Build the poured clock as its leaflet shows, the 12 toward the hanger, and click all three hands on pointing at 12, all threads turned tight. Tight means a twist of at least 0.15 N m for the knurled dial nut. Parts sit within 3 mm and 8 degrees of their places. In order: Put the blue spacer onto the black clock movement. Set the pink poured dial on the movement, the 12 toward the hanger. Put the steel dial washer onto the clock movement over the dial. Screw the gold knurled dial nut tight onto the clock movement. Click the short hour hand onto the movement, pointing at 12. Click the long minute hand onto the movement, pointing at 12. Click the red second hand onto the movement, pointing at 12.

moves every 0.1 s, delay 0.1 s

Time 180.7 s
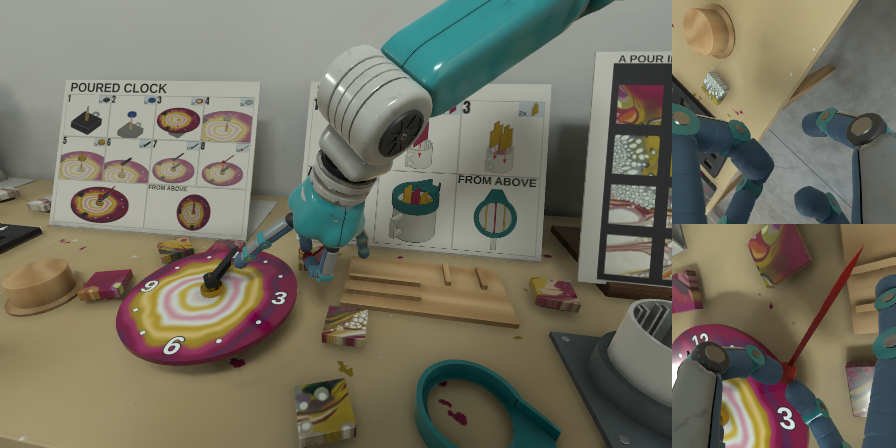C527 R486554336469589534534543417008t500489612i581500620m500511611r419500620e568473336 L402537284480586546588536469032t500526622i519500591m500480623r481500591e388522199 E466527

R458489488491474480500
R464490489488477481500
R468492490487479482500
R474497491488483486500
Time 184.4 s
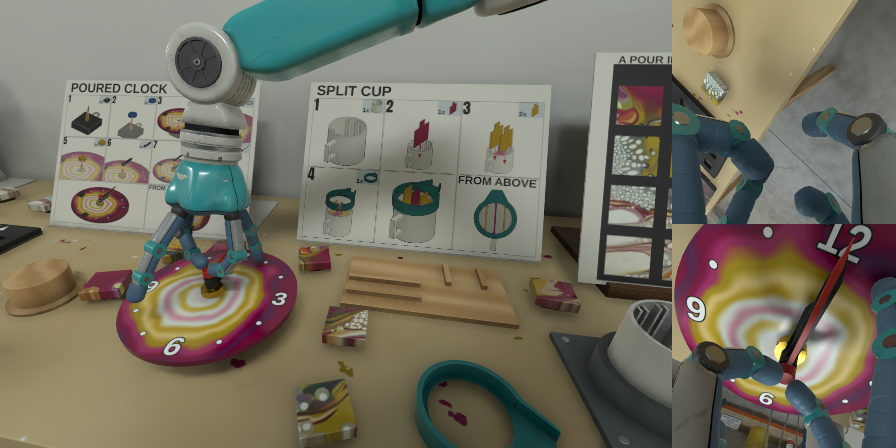C527 R462553328486597481583501445008t500490611i578500621m500511612r422500621e538477333 L402538284481586546588536469032t500526622i519500591m500480623r481500591e388522199 E466527

R500499499500504500500t500513489i501500499m500480483r499500499
R501500499500504500500t500514489i499500500m500479482r501500500
R501501499
R501502499i498500501r502500501
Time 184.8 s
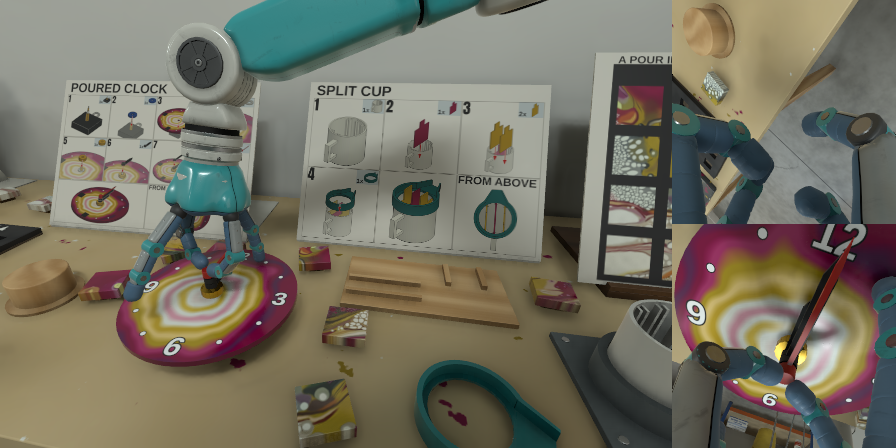C527 R462553328485597481581501441008t500490611i578500621m500511612r422500621e539477333 L402538284481586546588536469032t500526622i519500591m500480623r481500591e388522199 E466527

R500503499i498500501r502500501
R500504499
R501505500
R501507500
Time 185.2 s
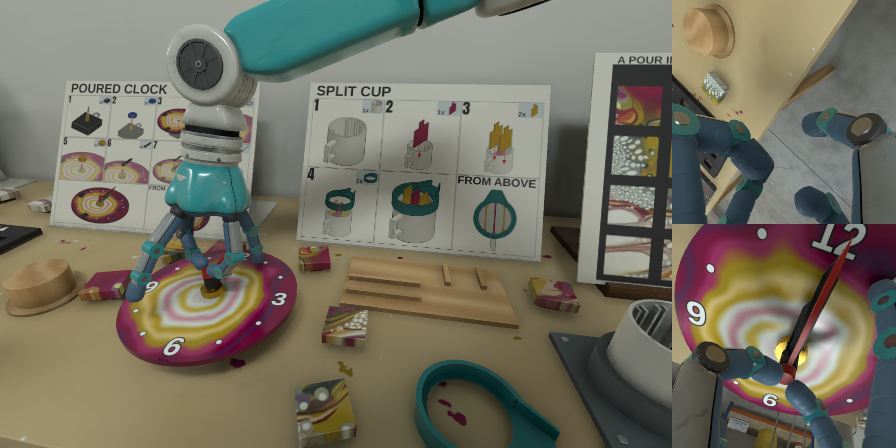C527 R462553328485597481581501441008t500490611i576500621m500511611r424500621e538477333 L402538284480586546588536469032t500526622i519500591m500480623r481500591e388522199 E466527

R501508499
R501508499
R501509499
R501510499
R501511499
R501512499
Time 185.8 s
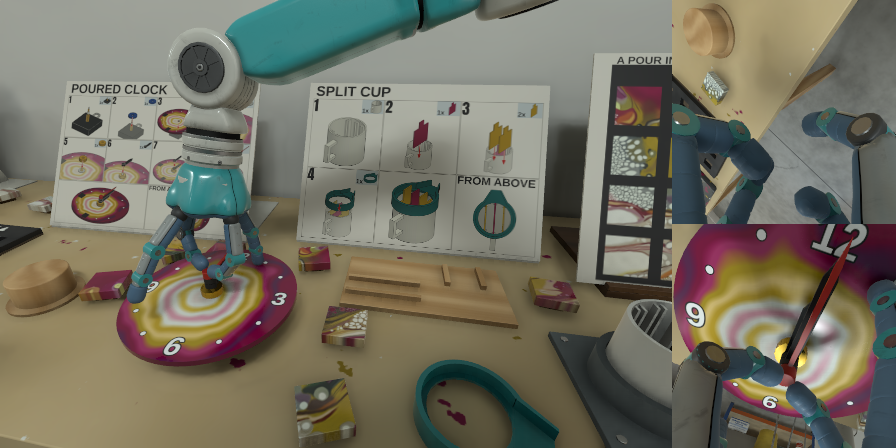C527 R461554328484597481581502441008t500490610i576500622m500512610r424500622e538478333 L402538284480586546588536469032t500526622i519500591m500480623r481500591e388522199 E466527

R501513499
R501514499
R501515499
R500499500500500500500
R501499500
hold
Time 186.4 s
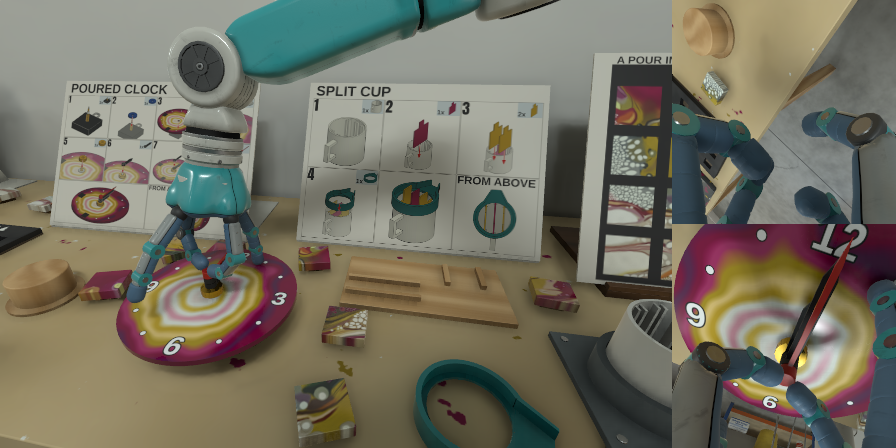C527 R462553328485597481581501441008t500490611i576500622m500512611r424500622e539478333 L402538284481587546588536469032t500526622i519500591m500480623r481500591e388522199 E466527

R500501500500500500500
hold
hold
R500499500
hold
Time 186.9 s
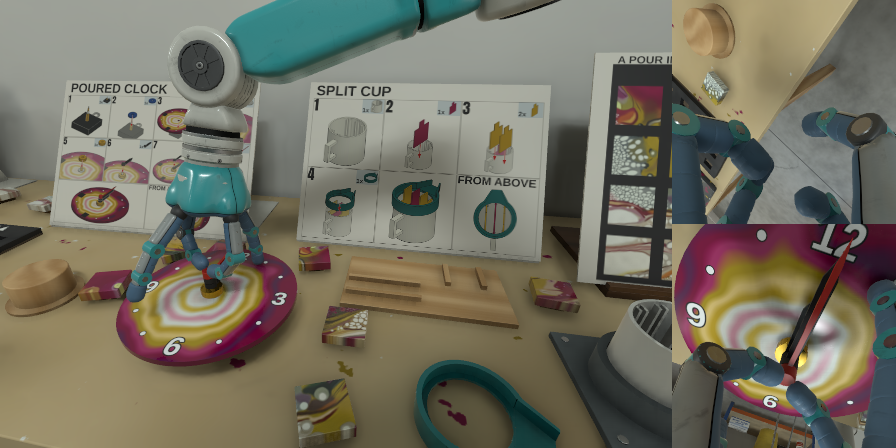C527 R462553328485597481581501441008t500490611i576500622m500512611r424500622e539478333 L402538284481586546588536469032t500526622i519500591m500480623r481500591e388522199 E466527

hold
hold
R500499499
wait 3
R500499500t500512490m500481485
Rt500505496m500491494
Rt500499500m500501500
Rt500498500m500502500
Rt500496500m500504500
Rt500495500m500505500
Rt500494500i508500496r492500496
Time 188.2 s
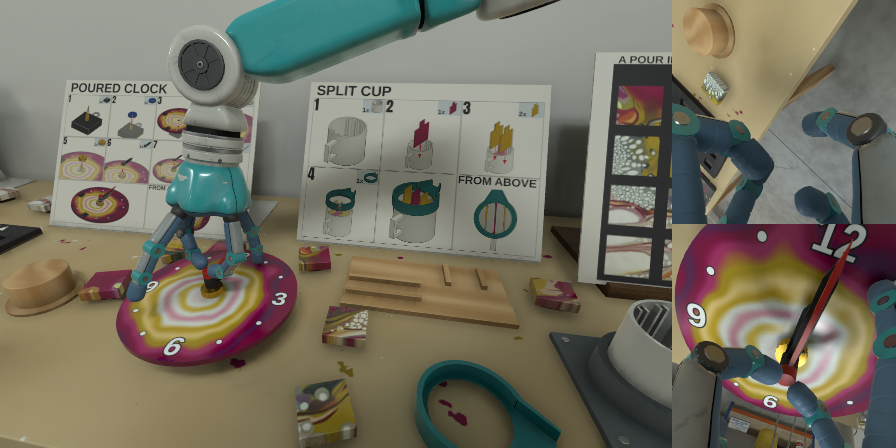C527 R462553328485597481581501441011t500488611i576500622m500513611r424500622e539478333 L402538284481587546588536469032t500526622i519500591m500480623r481500591e388522199 E466527

Rt500496500i513500492r487500492
Ri514500492r484500490
Ri512500491r488500491
R501498499i509500494r492500494
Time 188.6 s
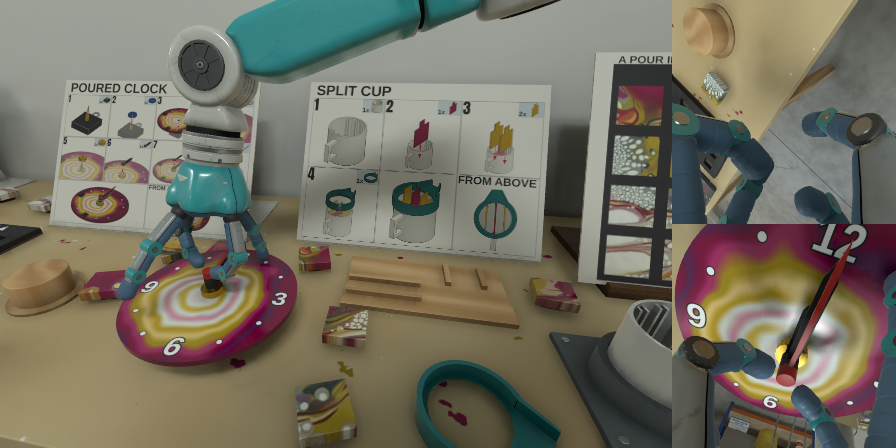C527 R462553328485597481581501441020t500483611i587500616m500517611r413500616e539478333 L402538284481587546588536469032t500526622i519500591m500480623r481500591e388522199 E466527

R503493500502501500500r495500496
R507487502506502502500i503500497
R512485504511504504500i502500498
R517486507515505505500
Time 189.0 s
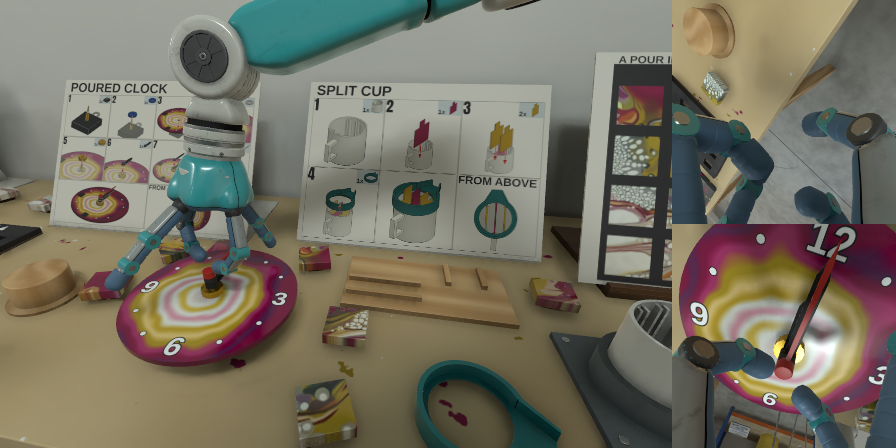C527 R463551328483597485580505440021t500482611i594500610m500517611r404500609e541475334 L402538284481587546588536469032t500526622i519500591m500480623r481500591e388522199 E466527

R520486508517506507500i501500499
R520487509518507508500
R523487511517507507500
R528485513516508507500
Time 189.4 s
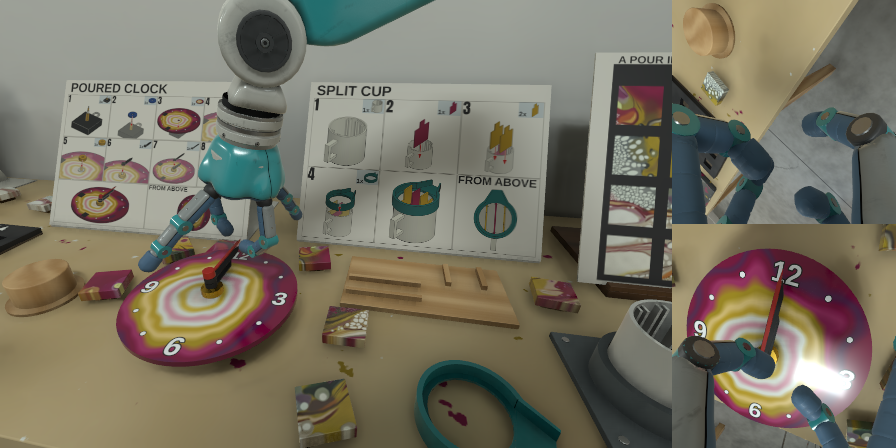C527 R471545333473596512572528437021t500482611i596500609m500517611r404500609e552466336 L402538284481587546588536469032t500526622i519500591m500480623r481500591e388522199 E466527

R535481518513510506500
R540477522509511504500
R543475524505511501500
R543474524502511500500
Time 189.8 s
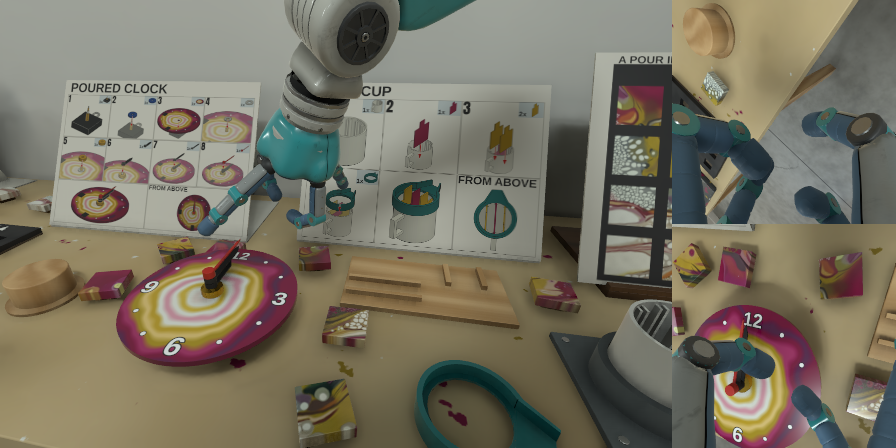C527 R485538341468589534560546435021t500482611i596500609m500517611r404500609e568460336 L402538284481587546588536469032t500526622i519500591m500480623r481500591e388522199 E466527

R541476523502510500500
R539478521502509500500e534483487
R533481518501508500500e527486488
R526484514501507500500
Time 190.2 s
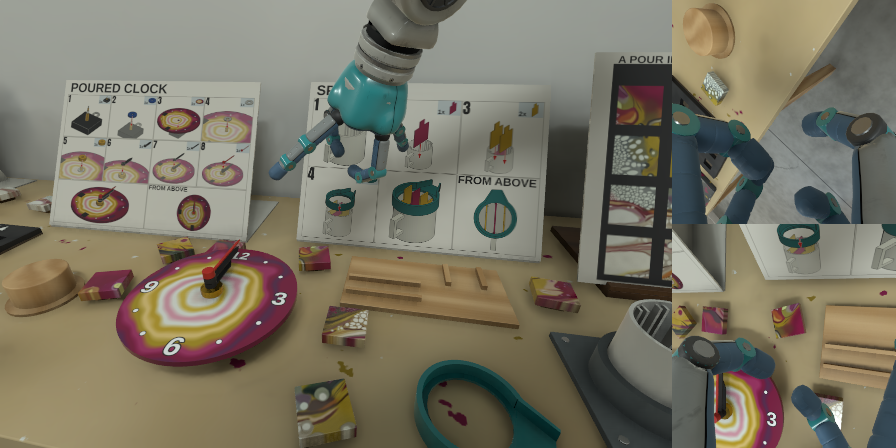C527 R504527352473587541549549428021t500482611i596500609m500517611r404500609e585453331 L402538284481587546588536469032t500526622i519500591m500480623r481500591e388522199 E466527

R516490509
hold
hold
hold
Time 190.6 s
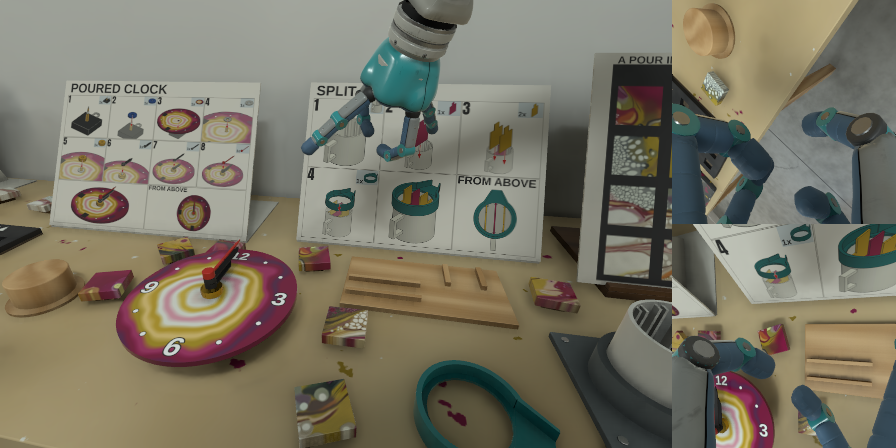C527 R511523356476587544544550425021t500482611i596500609m500517611r404500609e592451328 L402538284481586546588536469032t500526622i519500591m500480623r481500591e388522199 E466527

hold
hold
hold
R500499499500501500500
hold
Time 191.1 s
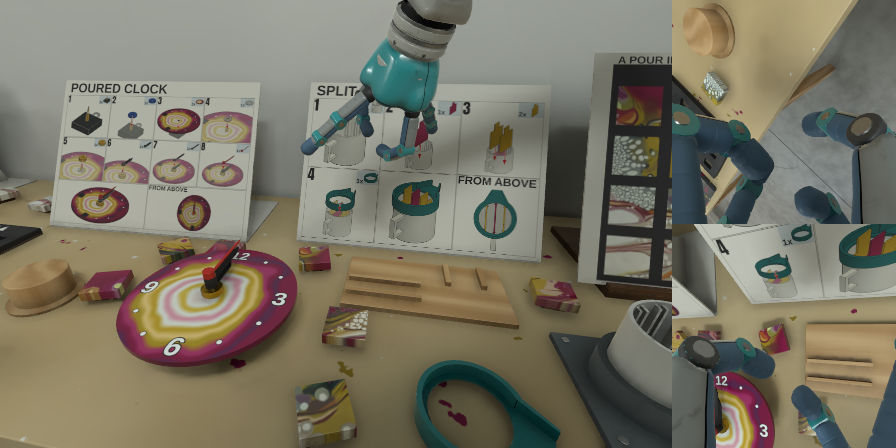C527 R511523356476587544544550425021t500482611i596500609m500517611r404500609e592451328 L402538284481587546588536469032t500526622i519500591m500480623r481500591e388522199 E466527

hold
R501498500
hold
hold
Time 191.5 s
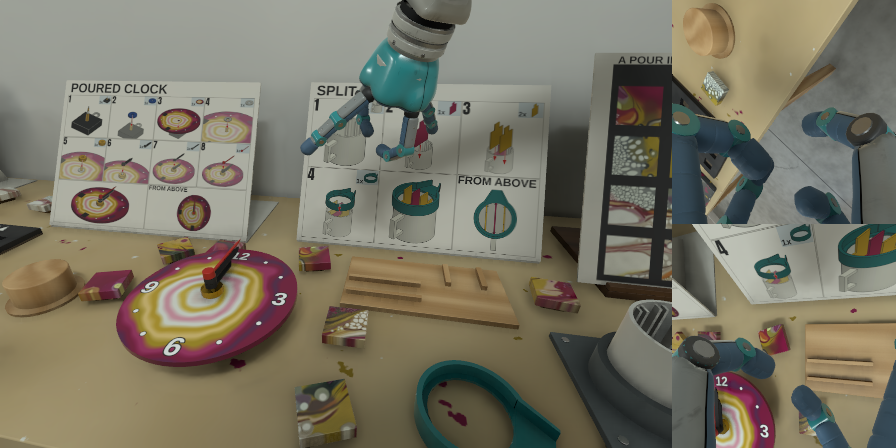C527 R511523356477587544544550425021t500482611i596500609m500517611r404500609e591451328 L402538284481586546588536469032t500526622i519500591m500480623r481500591e388522199 E466527

hold
hold
hold
hold
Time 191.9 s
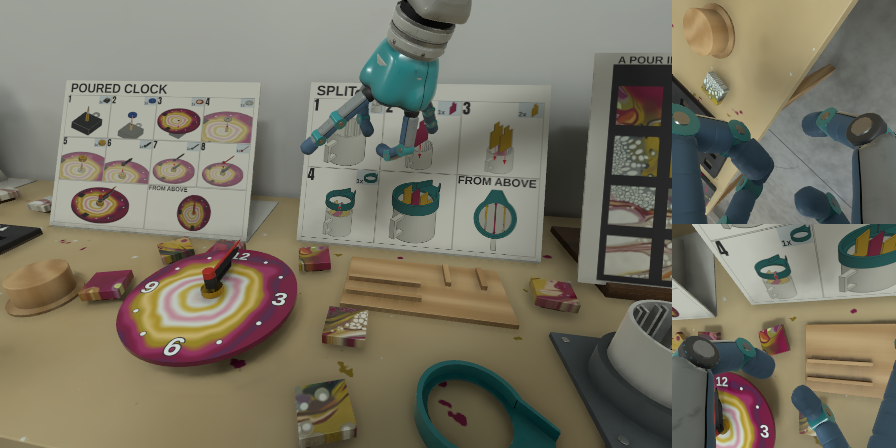C527 R511523356476587544544550425021t500482611i596500609m500517611r404500609e591451328 L402538284481586546588536469032t500526622i519500591m500480623r481500591e388522199 E466527

done
